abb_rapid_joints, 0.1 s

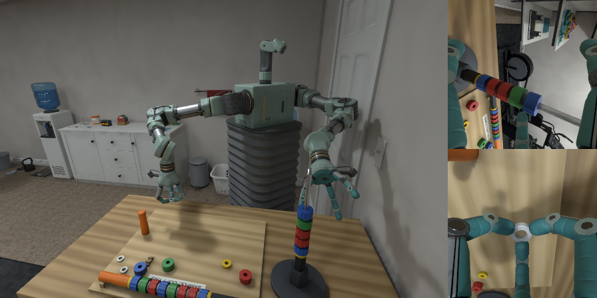R joints 102 123 -120 116 -132 90 48, 124 -576 126, 0 -1 -100, -21 98 -1, 21, tips 0 -19 132, 16 9 132, -16 9 132. L joints 88 -9 -107 70 44 -49 -56, 629 -238 277, 71 -50 -50, 64 15 75, 142, tips 0 82 147, 71 -41 147, -71 -41 147. Torso joints 512. Base. Camera 968 -763 671, -82 44 -35, 48 87 -4
T_ROB_R: MoveAbsJ [102.0,122.8,-120.1,115.6,-131.7,90.2,47.5], vmax, fine, tool0;
T_ROB_R: g_MoveTo 20.7;
T_ROB_R: Set_thumb [0.0,-18.9,131.8];
T_ROB_R: Set_index [15.5,8.8,132.0];
T_ROB_R: Set_middle [-16.0,9.0,131.8];
T_ROB_L: MoveAbsJ [88.0,-9.5,-107.1,70.2,44.3,-49.3,-56.4], vmax, fine, tool0;
T_ROB_L: g_MoveTo 142.1;
T_ROB_L: Set_thumb [0.0,82.0,146.6];
T_ROB_L: Set_index [71.1,-41.0,146.5];
T_ROB_L: Set_middle [-71.0,-41.1,146.6];
Set_torso [511.7];
Set_base [0.0,0.0,0.0];

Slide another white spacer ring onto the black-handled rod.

T_ROB_R: MoveAbsJ [101.0,115.1,-113.3,120.4,-130.3,97.7,49.0], vmax, fine, tool0;
T_ROB_R: g_MoveTo 5.7;
T_ROB_R: Set_thumb [0.0,-16.6,130.3];
T_ROB_R: Set_index [11.7,6.9,129.5];
T_ROB_R: Set_middle [-12.0,6.9,129.2];
T_ROB_L: MoveAbsJ [88.0,-9.4,-107.1,70.4,44.3,-49.4,-56.3], vmax, fine, tool0;
T_ROB_L: Set_middle [-71.1,-41.1,146.5];
Set_base [-0.2,0.2,0.0];
